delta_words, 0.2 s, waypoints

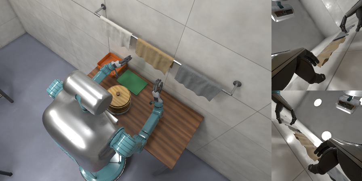R 231 1084 696, 34 -37 86, -54 -83 -15, 40, tips 15 19 124, 21 74 126, 4 74 125. L 15 1049 872, 82 -30 48, -8 77 63, 40, tips 15 -19 125, 21 -74 125, 5 -75 125. Base. Camera 1372, 5 87 50, 100 -6 0

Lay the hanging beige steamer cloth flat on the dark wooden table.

R right 3 up 6 away 12 tipaway 5 tipright 4 close 1t499501500m500499501 L right 20 up 5 near 2 tipaway 6 tipright 4 close 1t500500500i500499500m500500500 B500500500
